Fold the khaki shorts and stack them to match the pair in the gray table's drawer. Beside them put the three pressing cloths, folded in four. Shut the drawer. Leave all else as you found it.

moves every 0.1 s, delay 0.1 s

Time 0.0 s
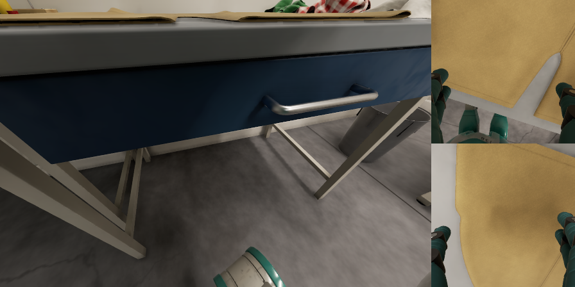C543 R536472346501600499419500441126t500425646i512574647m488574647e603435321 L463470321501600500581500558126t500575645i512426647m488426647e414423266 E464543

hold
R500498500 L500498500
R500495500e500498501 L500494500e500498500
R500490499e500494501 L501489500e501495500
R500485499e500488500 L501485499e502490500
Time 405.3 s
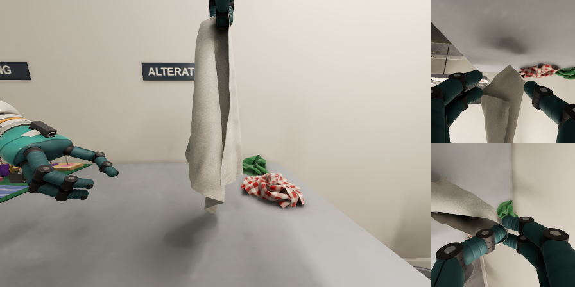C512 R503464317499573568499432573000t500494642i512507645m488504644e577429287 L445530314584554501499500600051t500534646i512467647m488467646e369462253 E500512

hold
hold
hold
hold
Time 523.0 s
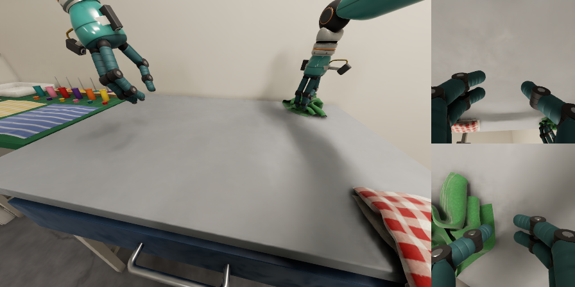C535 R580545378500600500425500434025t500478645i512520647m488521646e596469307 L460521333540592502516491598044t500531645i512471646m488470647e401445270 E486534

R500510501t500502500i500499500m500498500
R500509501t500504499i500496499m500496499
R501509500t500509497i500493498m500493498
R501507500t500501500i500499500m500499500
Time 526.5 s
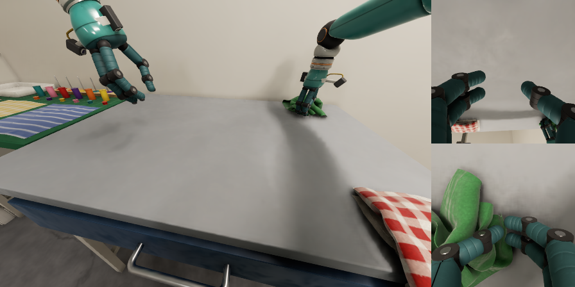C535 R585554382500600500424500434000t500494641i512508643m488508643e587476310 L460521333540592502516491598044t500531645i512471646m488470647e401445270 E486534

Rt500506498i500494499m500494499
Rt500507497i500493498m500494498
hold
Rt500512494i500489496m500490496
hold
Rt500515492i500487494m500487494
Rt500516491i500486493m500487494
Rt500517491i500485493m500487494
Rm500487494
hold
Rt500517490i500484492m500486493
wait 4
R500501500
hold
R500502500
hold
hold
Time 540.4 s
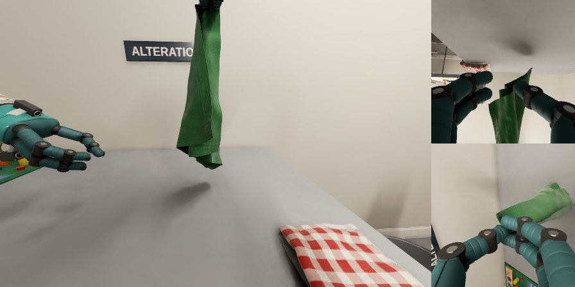C514 R502462325498573568502568427000t500497642i512506645m488503645e578426286 L440528321584554502497500600026t500522645i512479646m488479646e371462255 E499513

hold
hold
hold
hold
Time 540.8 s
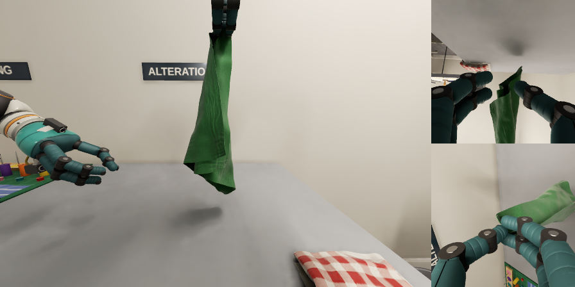C512 R504462325500573568500568427000t500497642i512506645m488503645e579427285 L442529322584554501499500600026t500522645i512479646m488479646e372463258 E500512

hold
hold
hold
hold
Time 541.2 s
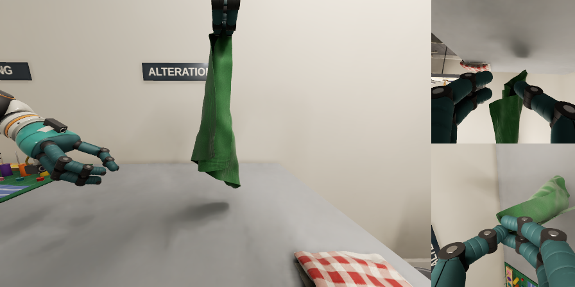C512 R504462325500573568500568427000t500497642i512506645m488503645e579427285 L442529322584554501500500600026t500522645i512479646m488479646e372463258 E500512

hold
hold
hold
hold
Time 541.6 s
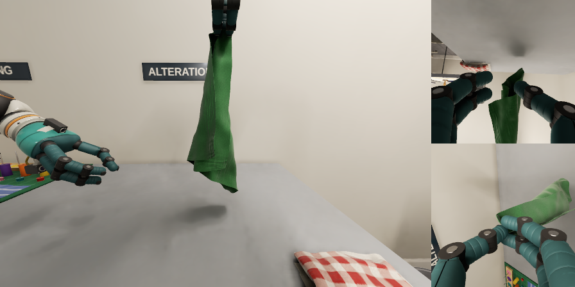C512 R504462325500573568500568427000t500497642i512506645m488503645e579427285 L442529322584554501500500600026t500522645i512479646m488479646e372463258 E500512

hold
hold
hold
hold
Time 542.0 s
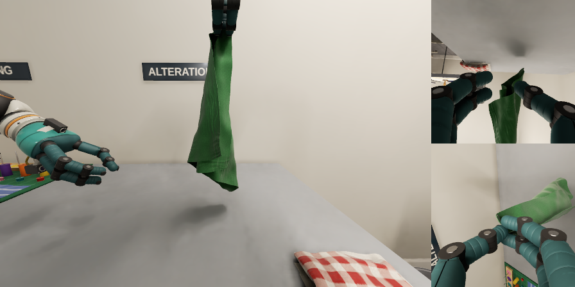C512 R504462325500573568500568427000t500497642i512506645m488503645e579427285 L442529322584554501500500600026t500522645i512479646m488479646e372463258 E500512

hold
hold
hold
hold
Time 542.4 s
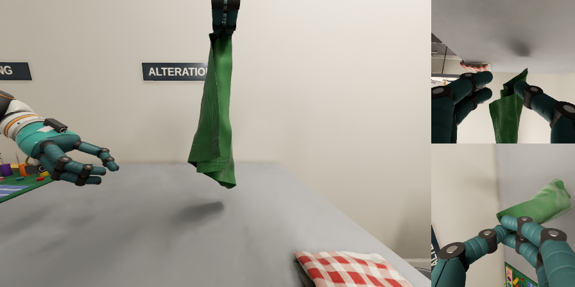C512 R504462325500573568500568427000t500497642i512506645m488503645e579427285 L442529322584554501500500600026t500522645i512479646m488479646e372463258 E500512

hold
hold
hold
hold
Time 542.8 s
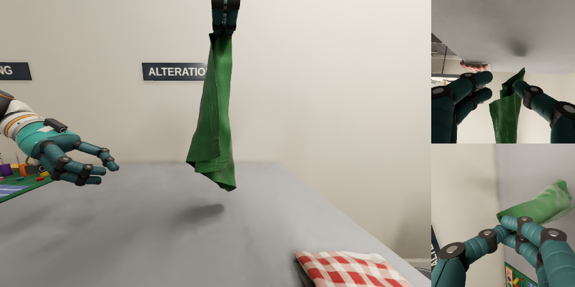C512 R504462325500573568500568427000t500497642i512506645m488503645e579427285 L442529322584554501500500600026t500522645i512479646m488479646e372463258 E500512

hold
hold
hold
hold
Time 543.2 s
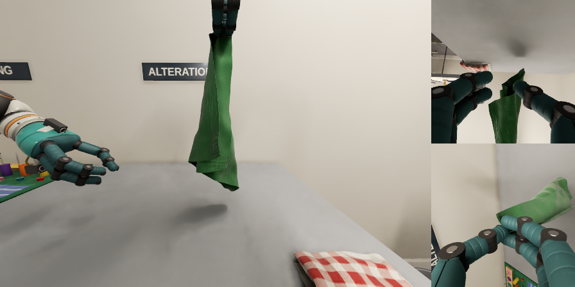C512 R504462325500573568500568427000t500497642i512506645m488503645e579427285 L442529322584554501500500600026t500522645i512479646m488479646e372463258 E500512

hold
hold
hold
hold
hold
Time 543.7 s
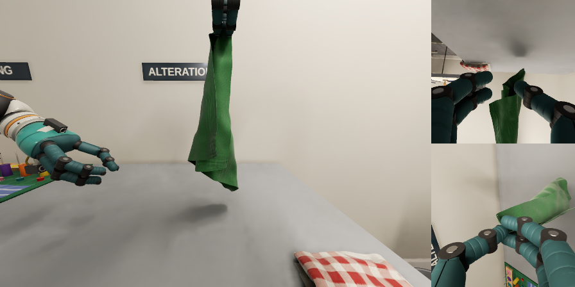C512 R504462325500573568500568427000t500497642i512506645m488503645e579427285 L442529322584554501500500600026t500522645i512479646m488479646e372463258 E500512

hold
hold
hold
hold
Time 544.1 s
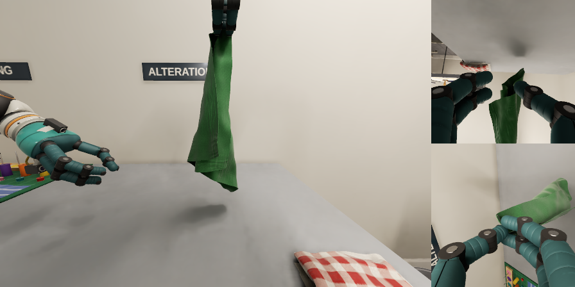C512 R504462325500573568500568427000t500497642i512506645m488503645e579427285 L442529322584554501500500600026t500522645i512479646m488479646e372463258 E500512

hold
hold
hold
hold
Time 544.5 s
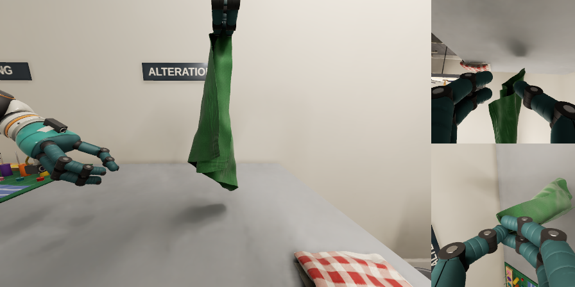C512 R504462325500573568500568427000t500497642i512506645m488503645e579427285 L442529322584554501500500600026t500522645i512479646m488479646e372463258 E500512

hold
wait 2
R500500501500501501500 L501500500
R499500502 L501499500500499500500
R499500502500502502500 L501499500500498500500
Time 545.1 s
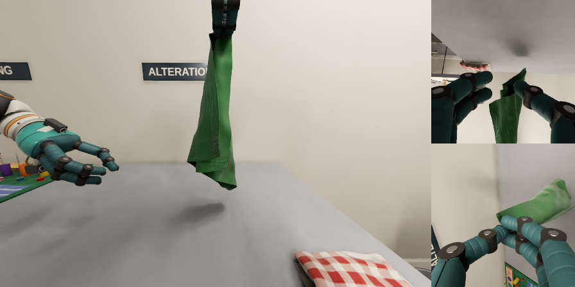C512 R504462326500573568499568427000t500497642i512506645m488503645e579427285 L443529322584554501499500600026t500522645i512479646m488479646e372463258 E500512

R499500503500503502500 L501498500500497500500
R499500504500503503500 L502498500500497499500
R499500505500504504500 L502498501500497499500
R498500506500505505500e498499500 L503498501500496499500
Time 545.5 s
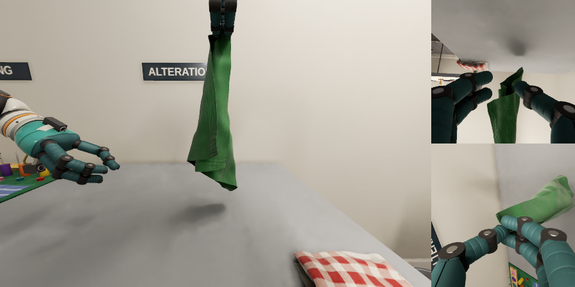C512 R504462327500573568493568427000t500497642i512506645m488503645e578427285 L443528322584553504495500600026t500522645i512479646m488479646e371462257 E500512

R497500506500506505500 L503496502501495499500
R497500507500507506500i500482491 L503495501501494499500
R497501509500508507500 L504495501500492499500
R497501510500509509500 L506495502500491499500
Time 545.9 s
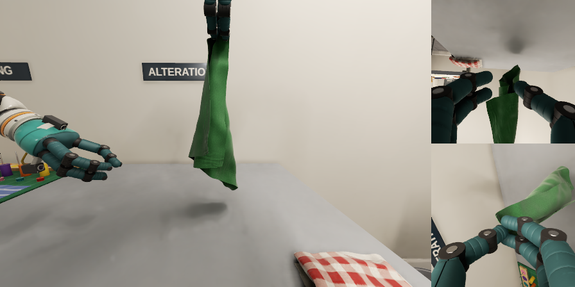C512 R503463330500573568480567428000t500497641i512506645m488503645e576428286 L445527323585552512487499599026t500522645i512479646m488479646e370461254 E500512

R496500511500510510500 L506494502501491499500
R496500513500511511500 L506493502501490498500
R495500514500512511500 L506493502501489498500
R495501514500512512500 L507493503501489498500
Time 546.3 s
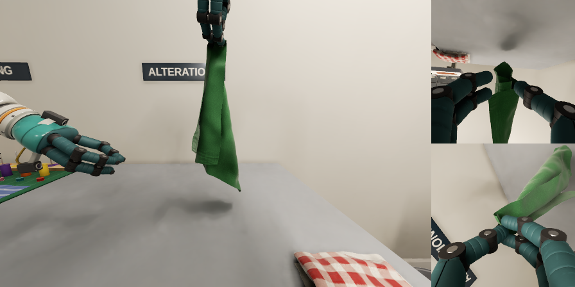C512 R501463335500573568459562433000t500498641i512506645m488503645e574430288 L447524324583550525472499596026t500522645i512479646m488479646e368459250 E500512

R495500514501513513500 L508492503501489498500
R495500515501513513500 L508492503501488498500
R494500515500513513500 L508491502501487498500
R495501516500514513500 L507492502501487498500
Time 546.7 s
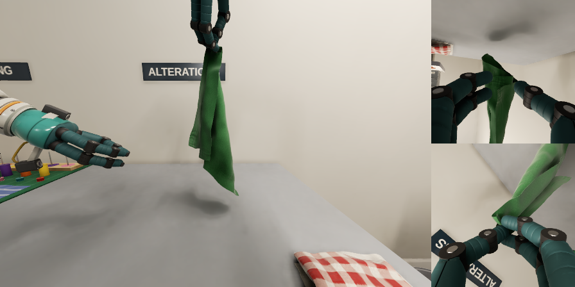C512 R498463342499573568436552444000t500498641i512506646m488504645e571432290 L450521326579547540456499590026t500522645i512479646m488479646e367458247 E500512

R495501516500514512500 L508492503502488498500
R495500515500513512500 L508492503501489498500
R495500514500512512500e493503502 L507492503501489499500
R496500512500511511500e493500501 L506493503501490499500
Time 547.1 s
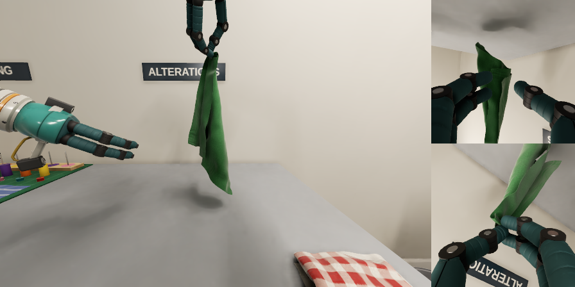C512 R496463348500573568417538459000t500498641i512506646m488504645e567434291 L453517327571545554440499580026t500522645i512479646m488479646e367457246 E500512

R496500512500510510500e493502502 L506494502501491498500
R496500511501509509500 L506494502501491498500
R496501509501509508500 L505495502500492499500
R497500508500508507500 L505495502501494499500
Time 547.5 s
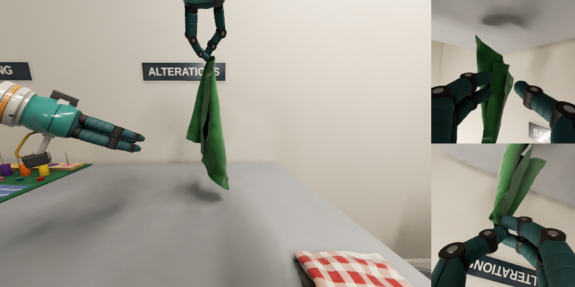C512 R494463354500573568407525472000t500498641i512506646m488504645e564435292 L456514328564543564429499571026t500522645i512479646m488479646e367457246 E500512

R498500507500506506500 L504496501501495499500
R498500506500505505500 L503497501500495499500
R498500505500504504500 L503497501500496500500
R499500504500503503500 L502498500500497500500
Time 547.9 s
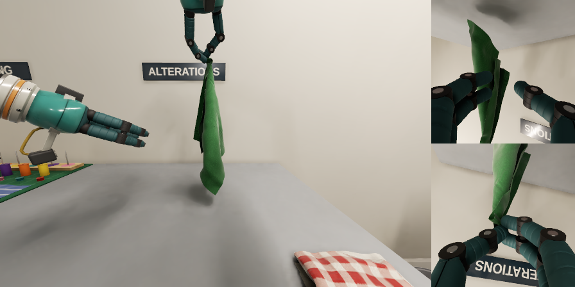C512 R493463356500573568403517481000t500498641i512506646m488504645e562436293 L457512329559541569424500565026t500522645i512479646m488479646e368457248 E500512

R499500503500502502500 L502499501500498499500
R499500502500502502500 L502499501500498499500
R499500501500502502500
R500500501 L500499500501499500500
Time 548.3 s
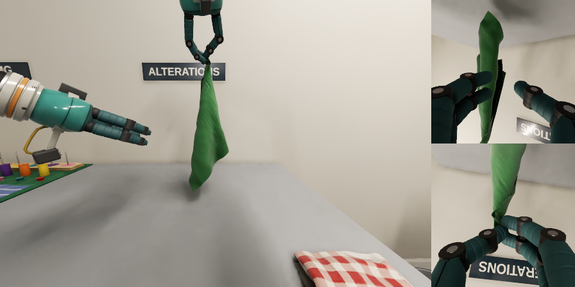C512 R493463358499573568402514485000t500498641i512506646m488504645e562437293 L458512330557541571422500562026t500522645i512479646m488479646e368458249 E500512

hold
hold
hold
hold
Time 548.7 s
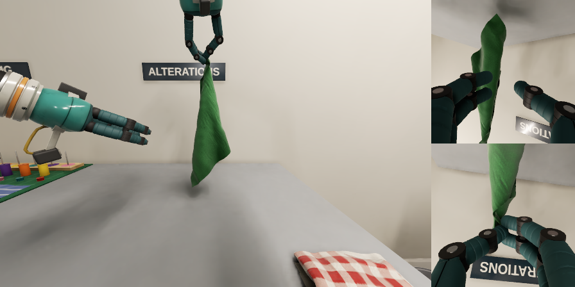C512 R493463358499573568402513485000t500498641i512506646m488504645e562437293 L458512330556541572421500562026t500522645i512479646m488479646e368458249 E500512

hold
hold
hold
hold
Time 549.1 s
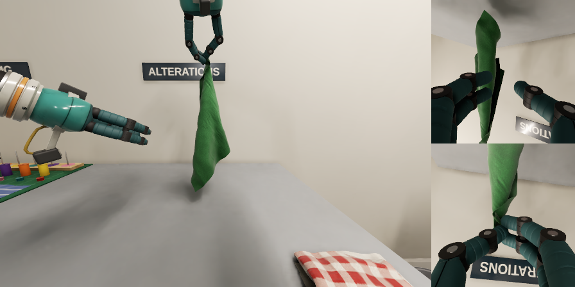C512 R493463358499573568402513485000t500498641i512506646m488504645e562437293 L458512330556541572421500562026t500522645i512479646m488479646e368458249 E500512

hold
hold
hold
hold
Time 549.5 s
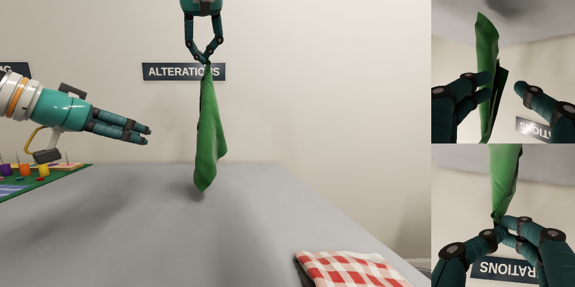C512 R493463358499573568402513485000t500498641i512506646m488504645e562437293 L458512330556541572421500562026t500522645i512479646m488479646e368458249 E500512

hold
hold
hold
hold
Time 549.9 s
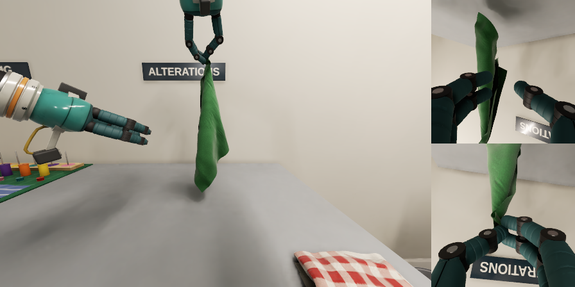C512 R493463358499573568402513485000t500498641i512506646m488504645e562437293 L458512330556541572421500562026t500522645i512479646m488479646e368458249 E500512

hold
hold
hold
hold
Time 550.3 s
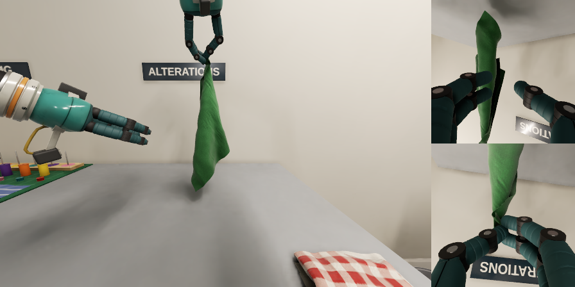C512 R493463358499573568402513485000t500498641i512506646m488504645e562437293 L458512330556541572421500562026t500522645i512479646m488479646e368458249 E500512

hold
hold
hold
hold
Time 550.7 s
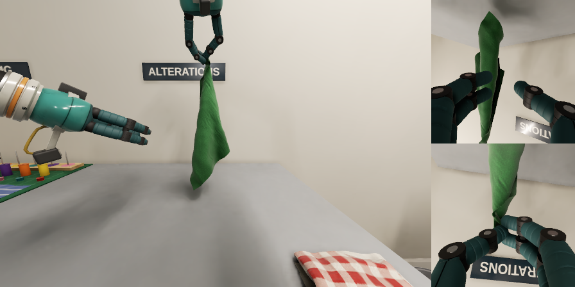C512 R493463358499573568402513485000t500498641i512506646m488504645e562437293 L458512330556541572421500562026t500522645i512479646m488479646e368458249 E500512

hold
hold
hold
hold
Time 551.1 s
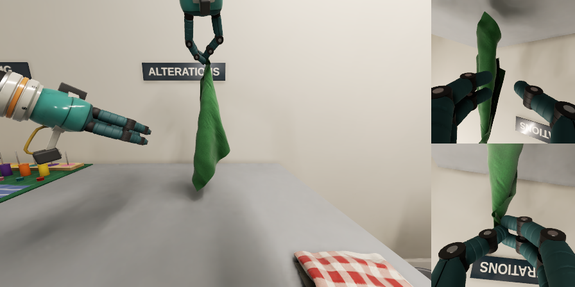C512 R493463358499573568402513485000t500498641i512506646m488504645e562437293 L458512330556541572421500562026t500522645i512479646m488479646e368458249 E500512

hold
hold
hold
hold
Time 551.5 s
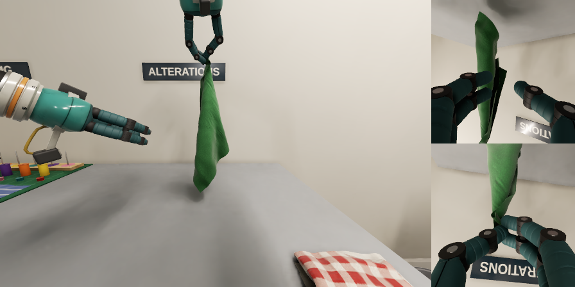C512 R493463358499573568402513485000t500498641i512506646m488504645e562437293 L458512330556541572421500562026t500522645i512479646m488479646e368458249 E500512

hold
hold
L500500502500502500500
L500500504500503500500
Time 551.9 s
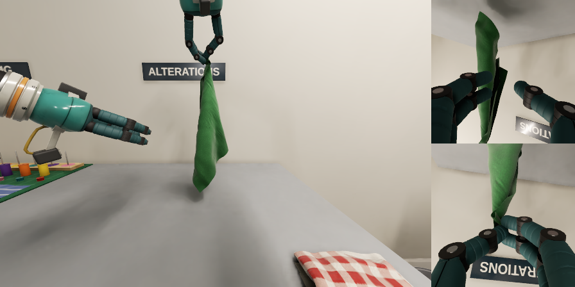C512 R493463358499573568402513485000t500498641i512506646m488504645e562437293 L458512330557541572422500562026t500522645i512479646m488479646e368458249 E500512

L500500508500505500500
L499500511500507500500
L499501516499510500500
L498501521500513500500
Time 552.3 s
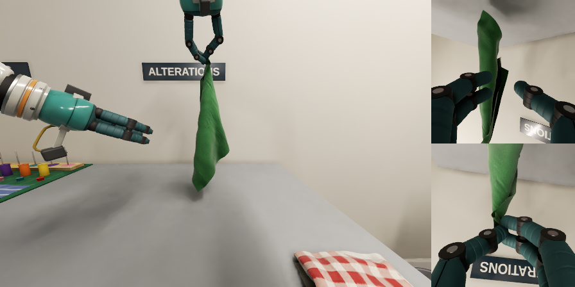C512 R493463358499573568402513485000t500498641i512506646m488504645e562437293 L458512333563541566427500569026t500522645i512479646m488479646e369458251 E500512

L498500525500515500500
L497500528500517500500e513496524
L498500529500518500500e517498529
L498499529500518500500e519505531
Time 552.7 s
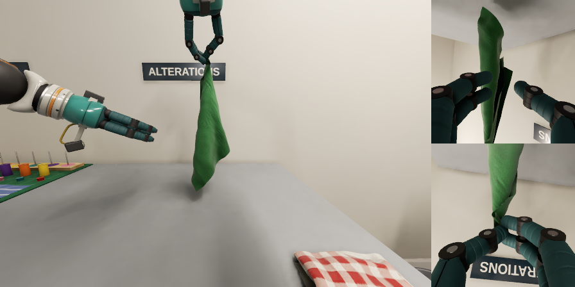C512 R493463358499573568402513485000t500498641i512506646m488504645e562437293 L457512344577540550446500584026t500522645i512479646m488479646e374457261 E500512

L498501526500517501500e520507530
L498500522500514500500
L499501517499511500500
L499499514500508500500
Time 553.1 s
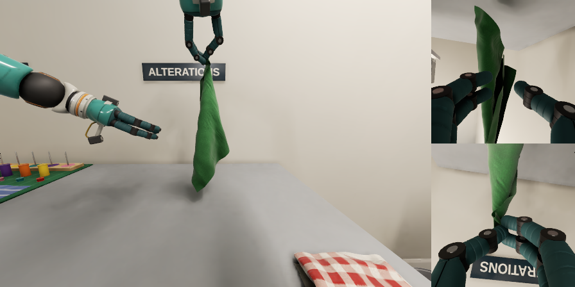C512 R493464358499573568402513485000t500498641i512506646m488504645e562437293 L457512354586541530467500595026t500522645i512479646m488479646e383461273 E500512

L499499509500505500500
L499500505500503500500
L500500503
hold
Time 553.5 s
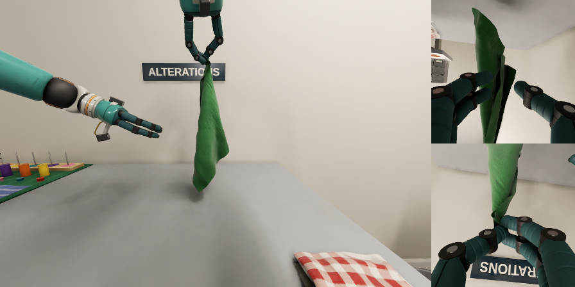C512 R493464358499573568402513485000t500498641i512506646m488504645e562437293 L457512358588541523475500597026t500522645i512479646m488479646e386463276 E500512

L500500500500500500500
hold
hold
hold
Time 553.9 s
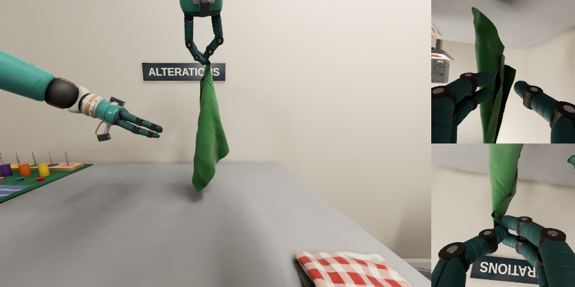C512 R493464358499573568402513485000t500498641i512506646m488504645e562437293 L457512358588541523475500597026t500522645i512479646m488479646e386463276 E500512

hold
R500500499500499500500
R500500499500498500500
R501500499500497500500
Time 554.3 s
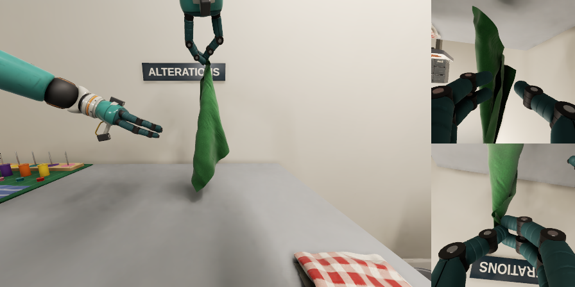C512 R493464358498573568402513484000t500498641i512506646m488504645e562437293 L457512358588541523475500597026t500522645i512479646m488479646e386463276 E500512

R501500499500496500500
R501500499500495500500
R501500498500493500500
R502500498500491500500
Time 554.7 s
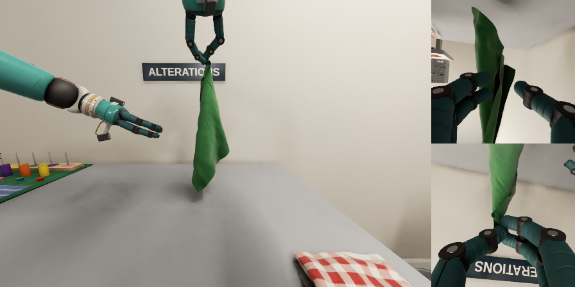C512 R493464357493573568404513476000t500498641i512506646m488504645e566438293 L457512358588541523475500597026t500522645i512479646m488479646e386463276 E500512

R503499498500490500500
R503500497500488500500
R502500496500486500500
R503500496500486500500
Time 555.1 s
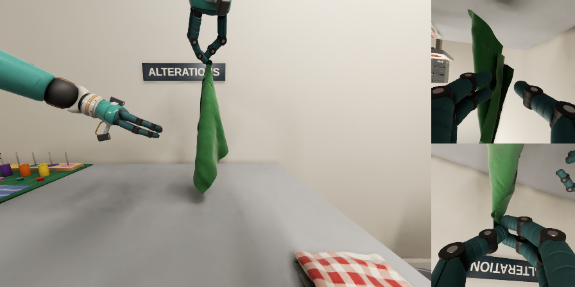C512 R494464356481573566410513459000t500498641i512506646m488504645e573440293 L457512358588541523475500597026t500522645i512479646m488479646e386463276 E500512

R503500496500486500500
R503500497500485500500
R502500497500486500500
R503500497500487500500
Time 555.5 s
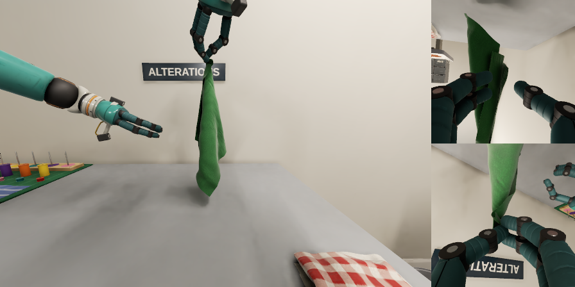C512 R495464354467573560421513441000t500498641i512505646m488504645e580443292 L457512358588541523475500597026t500522645i512479646m488479646e386463276 E500512

R502500497500489500500
R502500497500491500500
R501500498500492500500t500517490
R501500499500494500500t500511494m500489495
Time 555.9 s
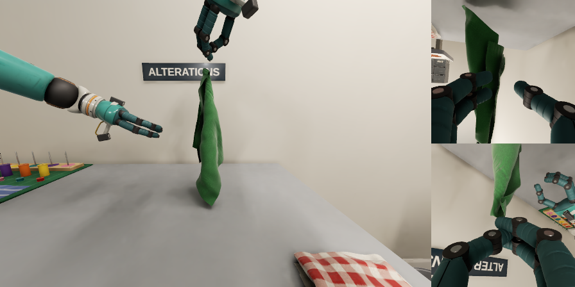C512 R495464353459573555430514429000t500504638i512499642m488497641e584446292 L457512358588541523475500597026t500522645i512479646m488479646e386463276 E500512

R501500499500495500500i500489494
hold
Rt500512493i500488494m500490495
R500500500
